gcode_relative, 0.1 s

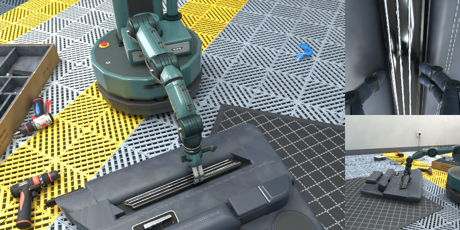R 662 20 82, 11 0 -99, 99 13 11, 47, tips 0 -32 122, 10 30 123, -10 30 124. Camera 1349 -188 1049, -72 15 -68, 26 96 -6

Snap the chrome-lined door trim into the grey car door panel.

G91 G1 X1.2 Y1.0 Z0.7 A0.3 B0.0 C0.3 S32.6
M100 (thumb) 0.0 5.6 0.0
M100 (index) 0.0 -5.9 0.0
M100 (middle) 0.0 -5.9 0.0
